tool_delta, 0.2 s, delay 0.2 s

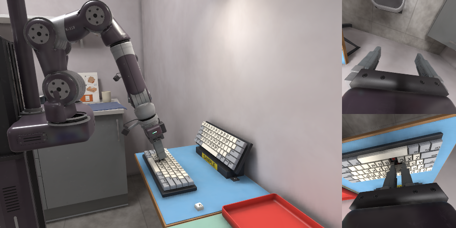R -42 319 738, 28 95 10, -31 -1 95, 17. L -209 192 1156, 0 100 0, -44 0 90, 94. Base. Camera 369, 0 22 98, 100 2 0

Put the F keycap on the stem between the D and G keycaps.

R502499503500500500495 L500500500 B500500500
